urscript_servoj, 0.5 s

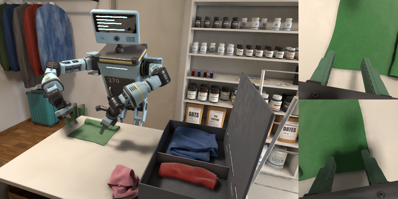R joints 113 32 -110 81 120 -54 126, 550 -112 874, -7 47 -88, 100 1 -8, 44. L joints 120 29 -121 81 131 -50 123, 553 111 881, -7 -47 -88, -100 -1 9, 45. Torso joints 437. Base. Camera 1455 673 1467, -89 -28 -35, -31 95 4
servoj([1.9749, 0.5614, -1.9235, 1.4179, 2.0891, -0.9465, 2.2064]) # right
rq_move(152) # right
servoj([2.0984, 0.5134, -2.1114, 1.4105, 2.2819, -0.8640, 2.1407]) # left
rq_move(151) # left
set_torso([0.437])
set_base([0.000, 0.000, 0.0000])

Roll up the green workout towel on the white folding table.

servoj([1.9399, 0.5153, -1.9165, 1.3239, 2.0889, -0.9631, 2.1668]) # right
servoj([2.0495, 0.4747, -2.0977, 1.3168, 2.2820, -0.8816, 2.1004]) # left
